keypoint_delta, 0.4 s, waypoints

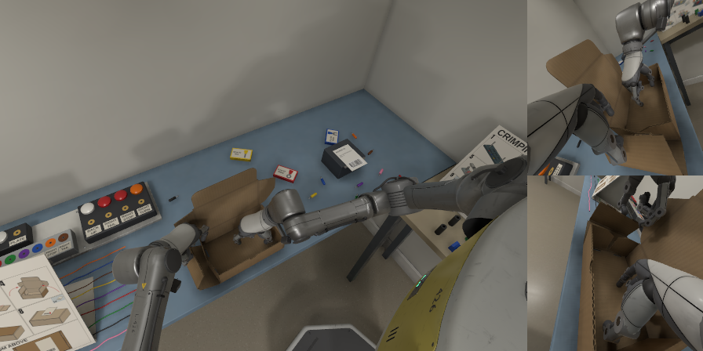R -17 908 428, 6 100 0, -100 6 3, 47, tips 12 10 131, 16 99 133, 7 47 80, -11 44 71. L -178 816 365, 10 98 18, -49 21 -84, 26, tips 15 -22 122, 17 -81 123, 6 -47 80, -11 -44 71. Base. Camera 927, 1 79 61, 100 -2 0

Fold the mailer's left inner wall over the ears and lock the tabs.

R499511500496498500526501498t500500500i503483501m500500500r500500500 L562493535498501497502498505t501500499i499500501m500500500r500500500
